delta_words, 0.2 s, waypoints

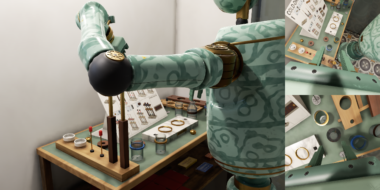R 272 438 1480, -11 98 13, 77 0 64, 54. L -77 176 967, 32 77 55, 85 1 -52, 46. Base. Camera 564, 0 27 96, 100 2 0

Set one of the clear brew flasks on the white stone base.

R left 5 up 1 away 14 L left 21 up 7 near 12 tipnear 1 tipleft 1 B500500500
